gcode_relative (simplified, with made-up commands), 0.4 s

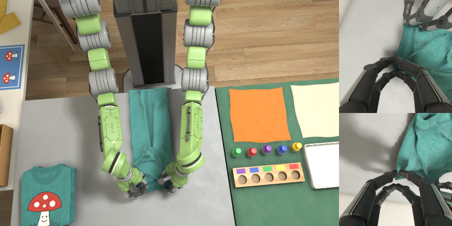R 659 -96 52, 31 20 -93, -48 88 2, 0, tips 18 -1 147, 18 15 146, -18 6 147, -18 -4 147. L 652 31 50, 24 -31 -92, -92 -39 -11, 0, tips 19 2 146, 18 -7 148, -18 -4 147, -18 9 145. Base. Camera 725 21 1179, -32 3 -95, 10 99 0

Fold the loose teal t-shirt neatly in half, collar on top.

T1 G91 G1 X-1.1 Y-0.4 Z2.5 A-0.5 B-0.1 C0.3 S0.2
T2 G91 G1 X-0.8 Y0.0 Z2.0 A0.0 B-0.2 C0.0 S0.0
